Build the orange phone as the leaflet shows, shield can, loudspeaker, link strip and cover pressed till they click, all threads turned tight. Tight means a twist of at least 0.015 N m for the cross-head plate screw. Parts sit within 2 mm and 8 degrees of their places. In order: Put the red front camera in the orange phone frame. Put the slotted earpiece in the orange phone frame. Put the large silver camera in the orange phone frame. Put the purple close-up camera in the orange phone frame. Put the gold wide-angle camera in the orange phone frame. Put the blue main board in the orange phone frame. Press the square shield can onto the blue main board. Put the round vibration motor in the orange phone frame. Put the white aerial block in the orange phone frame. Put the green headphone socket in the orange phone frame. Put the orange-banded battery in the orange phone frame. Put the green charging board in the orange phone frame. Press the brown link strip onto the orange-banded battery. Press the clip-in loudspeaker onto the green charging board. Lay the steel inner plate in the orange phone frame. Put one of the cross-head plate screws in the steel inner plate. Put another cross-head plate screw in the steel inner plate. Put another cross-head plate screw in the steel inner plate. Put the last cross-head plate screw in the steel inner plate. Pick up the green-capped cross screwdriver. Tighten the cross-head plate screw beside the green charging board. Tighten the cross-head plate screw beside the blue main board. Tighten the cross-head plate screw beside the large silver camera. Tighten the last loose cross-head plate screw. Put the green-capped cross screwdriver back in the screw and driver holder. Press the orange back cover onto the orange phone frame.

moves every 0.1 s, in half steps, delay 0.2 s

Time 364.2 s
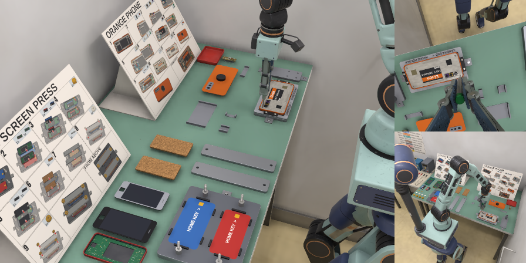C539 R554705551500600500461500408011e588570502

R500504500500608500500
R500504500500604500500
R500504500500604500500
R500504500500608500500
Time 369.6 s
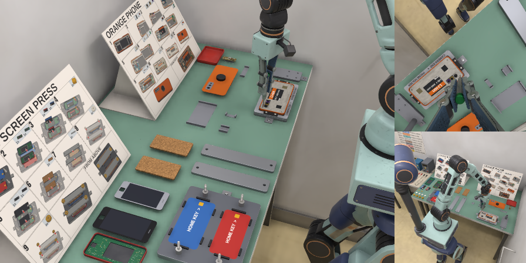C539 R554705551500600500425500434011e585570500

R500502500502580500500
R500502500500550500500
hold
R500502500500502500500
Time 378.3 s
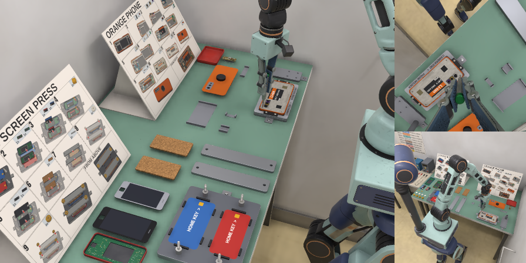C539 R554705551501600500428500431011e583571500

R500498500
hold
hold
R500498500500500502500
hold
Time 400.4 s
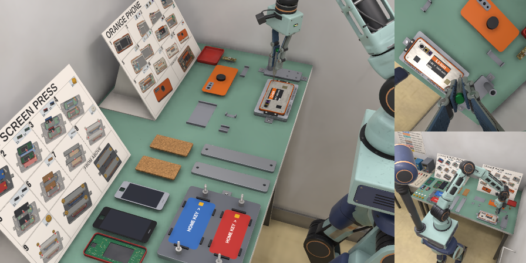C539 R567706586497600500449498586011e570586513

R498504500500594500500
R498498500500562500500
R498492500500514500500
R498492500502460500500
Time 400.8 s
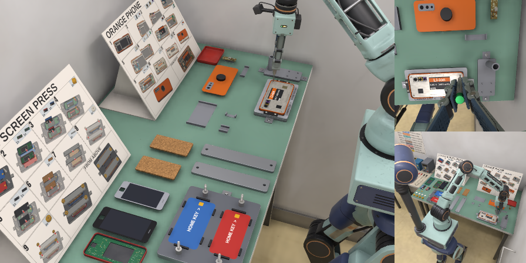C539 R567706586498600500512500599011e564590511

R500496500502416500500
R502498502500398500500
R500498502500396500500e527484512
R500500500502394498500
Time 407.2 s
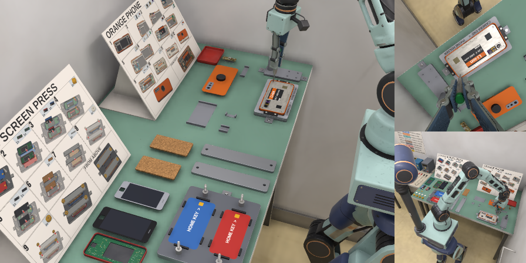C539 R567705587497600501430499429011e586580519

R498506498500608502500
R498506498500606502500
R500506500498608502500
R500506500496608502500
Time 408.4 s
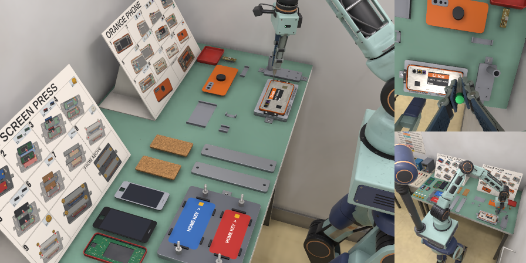C539 R567705586497600500502500600011e565589511

R498494500502462500500
R500496500502416498500
R500498500502398498500
R500498502502396500500
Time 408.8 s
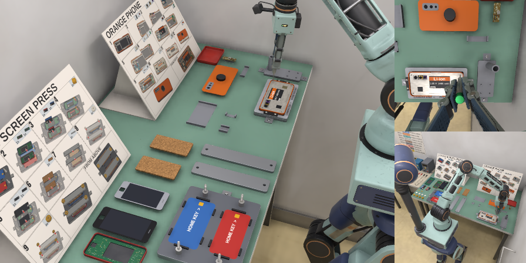C539 R567705586498600501499499600011e563590510

R500498500500398500500
R500500500500398498500
R500500500502398498500
R500498500502396500500
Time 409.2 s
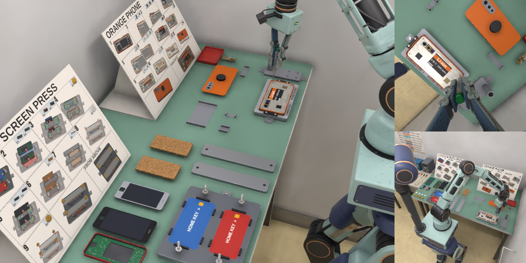C539 R567704586498600500427498569011e571585513

R500500500502396500500
R500500502502394498500e525492510
R498500500500398498500
R498498500500398498500
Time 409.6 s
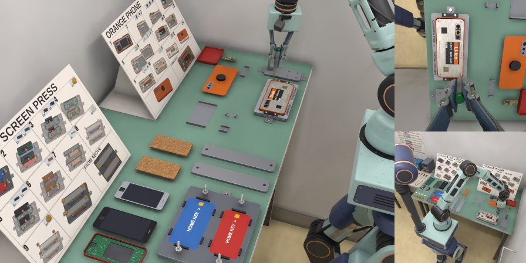C539 R567704586497600501400497495011e578582515

R500500500502394500500
R500500500502396500500
R500500500500398500500
R500500500500404498500
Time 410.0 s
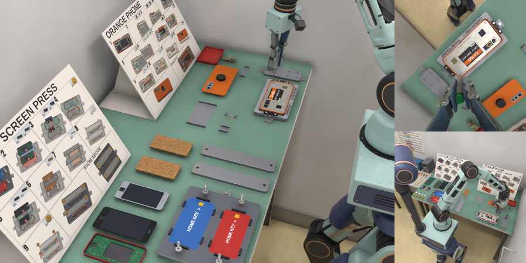C539 R566704587498600501426499432011e584580518

R500506500500438498500
R498512498500484500500
R500510500500542502500
R500506500500584502500
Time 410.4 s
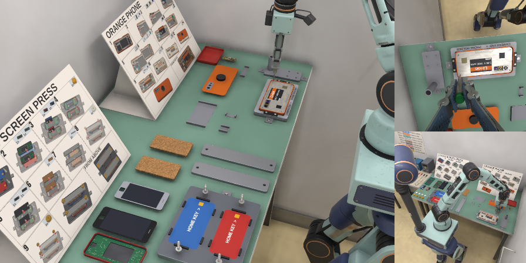C539 R566705587498600500483500401011e589580520

R500506500498602500500
R498506500498606500500
R500506500498608500500e459510484
R500506498500608502500
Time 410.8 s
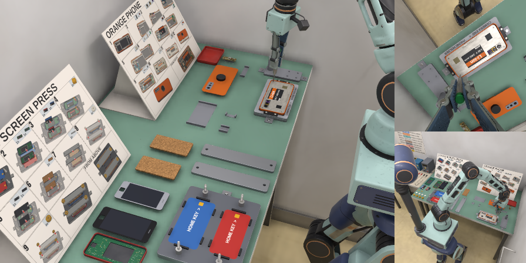C539 R567705587497600501438499422011e585580519

R498506498500606500500
R498506500498608500500
R498506500498606502500
R498506500498606502500
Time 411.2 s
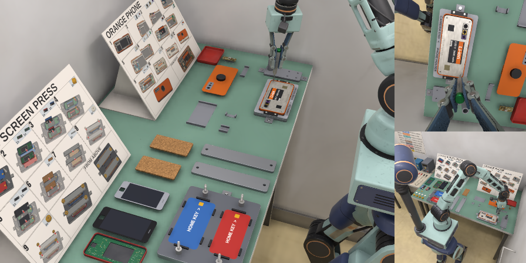C539 R567705586498600501400498501011e578582516

R498506500498608502500
R498506498498608502500
R498506500500606502500
R498506500500608500500
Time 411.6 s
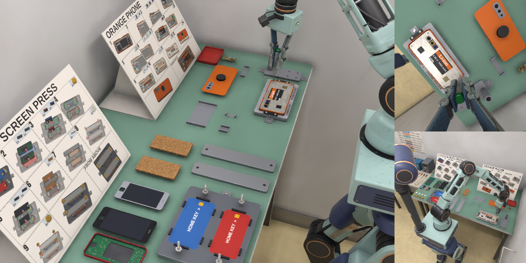C539 R567705586498600500431498572011e571585514

R498506500498606500500e459526484
R498506500500600502500
R498506500500562500500
R498506502500524500500
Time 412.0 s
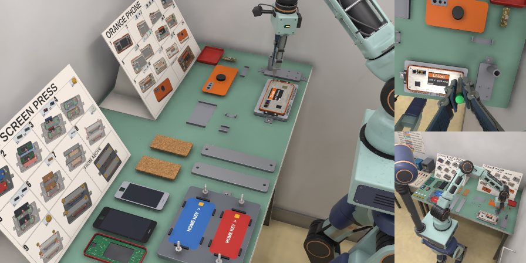C539 R567706586497600500503500600011e564589511

R498506502
hold
R498504500
R498498500
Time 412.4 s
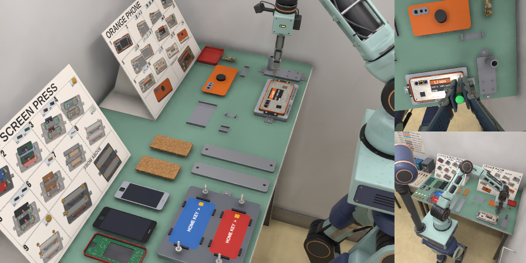C539 R567706586498600500521500598011e562591510

R498494500500494500500
R498492500500456500500
R500496502502416498500
R500498502502398498500
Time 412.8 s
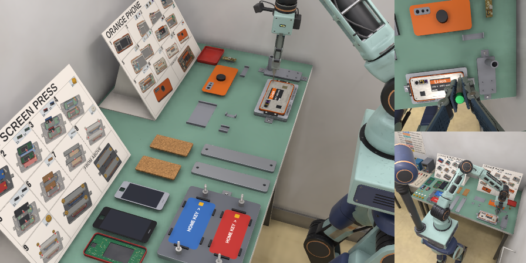C539 R567705586498600500515500599011e562591510

R500500500502396500500
R500498500502396500500
R500498500500398498500
R500500500500396498500e525490512
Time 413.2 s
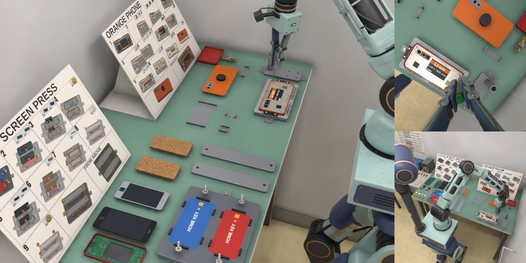C539 R567705586497600501442498582011e569586512

R500500502502394500500
R500500500502396500500
R500498500502396498500
R500500500500396498500
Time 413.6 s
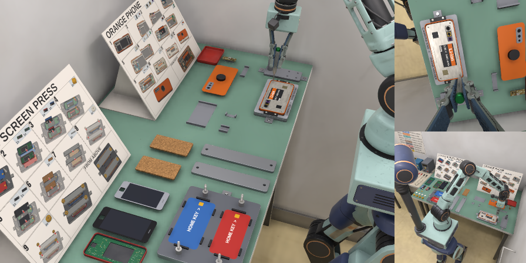C539 R567704586497600501401497516011e575583514

R500500500500394498500
R500500500502394500500
R498500500502394500500
R498500500500396500500
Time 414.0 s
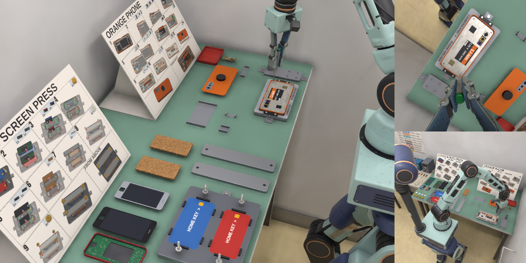C539 R567704587498600501420499441011e582581517

R500500500500404498500
R500506500502438500500
R500510500500488500500
R500510500500542500500
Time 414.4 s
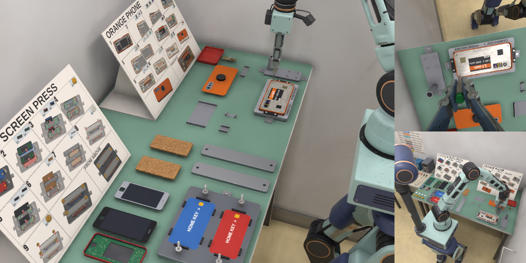C539 R566704587498600500480500402011e589579520

R500506500500584500500e469508487
R500506500498604502500
R500506500498606500500
R500506500498608500500
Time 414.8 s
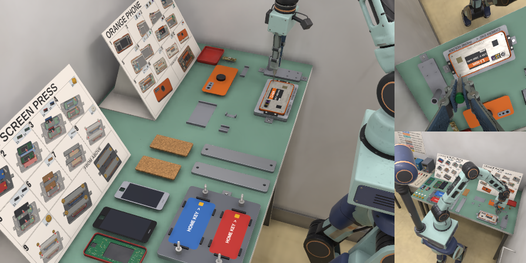C539 R567705587497600501445499416011e586580519

R498506498498608500500
R498506498498608502500
R498506498500610502500
R498506498498606502500
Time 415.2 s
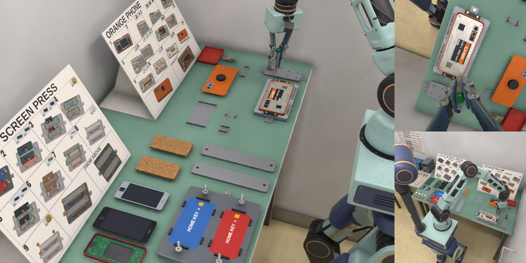C539 R567705587498600500402498481011e580582517

R498506500498606502500e459520488
R498506500498606502500
R498506498498606500500
R498506498498606500500
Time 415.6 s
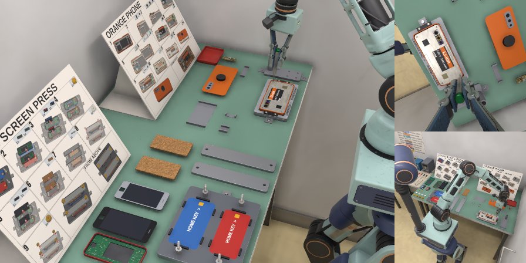C539 R567705587497600501418497558011e573585514

R498506498498608502500
R498506500498606502500
R498506500498600500500
R498500500498564500500
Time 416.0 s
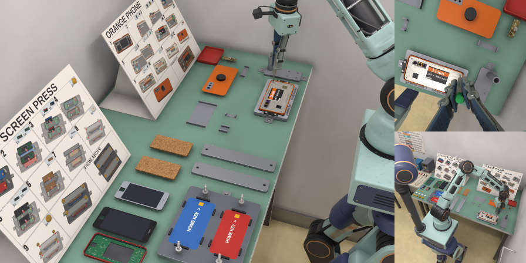C539 R567706586497600501483499599011e566588511

R498494498500516500500
R500494500502462500500
R500496500502418500500
R500498500502400498500
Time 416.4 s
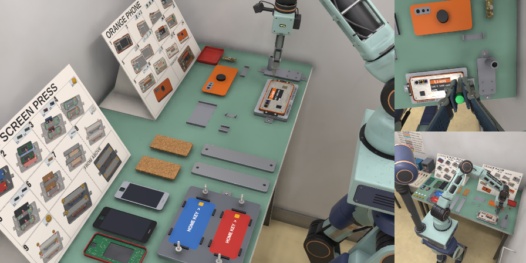C539 R567705586498600501514500599011e562591510

R500498502502398498500e525484510
R500498500500398498500
R500500500500396500500
R500500502502396500500
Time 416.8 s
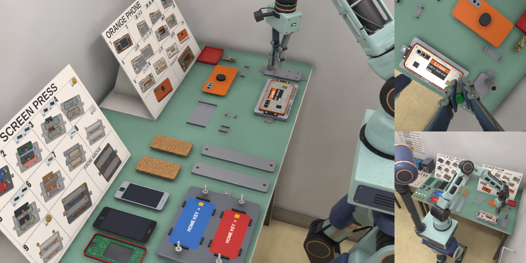C539 R567705586498600501443498582011e568587511

R500500500502396500500
R500500498502396498500
R500498500502396498500
R500498500500394498500
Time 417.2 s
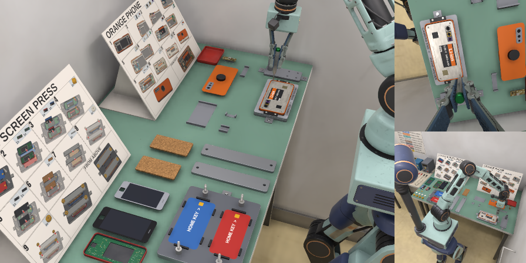C539 R567705586497600501401497517011e575583514

R500500502500394498500
R500500502502396500500
R500500500502396500500e525494510
R500500498500398500500
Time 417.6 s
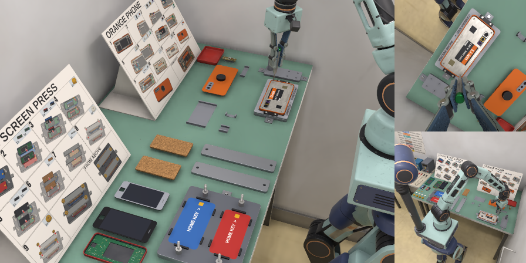C539 R566704587498600501420499440011e582581517

R498500500500402498500
R500506500502438498500
R500512500500488500500
R500508500500542502500
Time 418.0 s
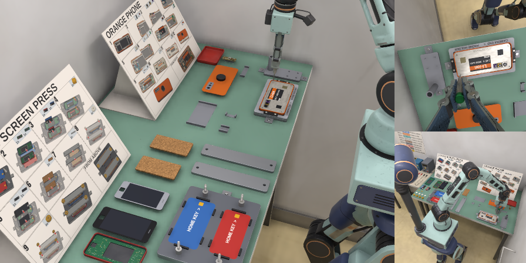C539 R566704587498600500480500402011e588580520

R500506500500584502500
R498506500500602500500
R498506500498608500500
R498506500498608502500
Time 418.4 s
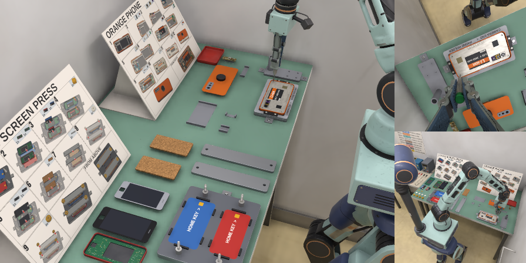C539 R567705586497600501445499416011e586580519

R500506500498608502500
R500506500500606502500
R498506500500606500500
R498506500498606500500e459518486
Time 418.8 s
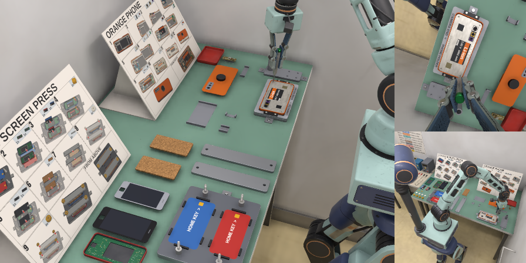C539 R567705586497600500402497482011e580582517

R498506500498606502500
R498506500500608502500
R498506500500606500500
R498506500498608500500
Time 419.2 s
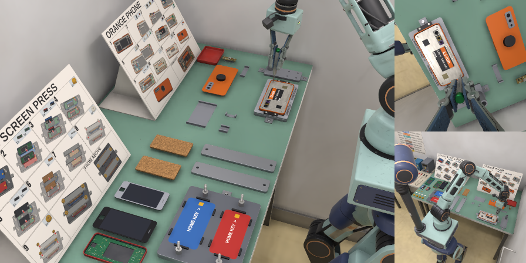C539 R567705586497600500413498549011e572585514

R498506500498606502500
R498506500500608502500
R498506500500600500500e463528487
R498506502500562500500
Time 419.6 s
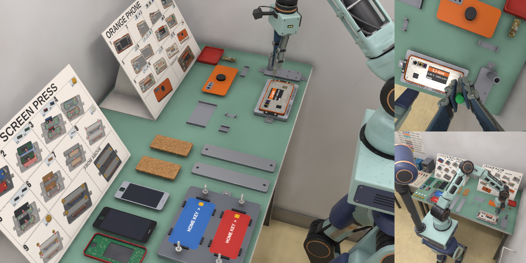C539 R567706586497600500484499599011e566588512

R498506502500522500500
hold
hold
R498498500
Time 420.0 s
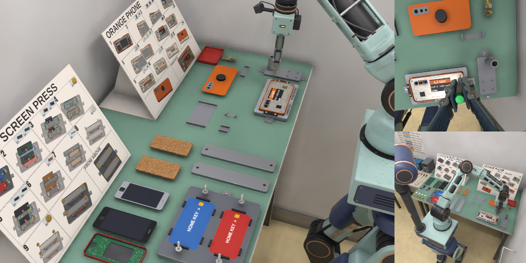C539 R567706586498600500521500598011e561592510

R498494500500494500500
R500492502502458500500
R500496502502418500500
R500498500500398500500
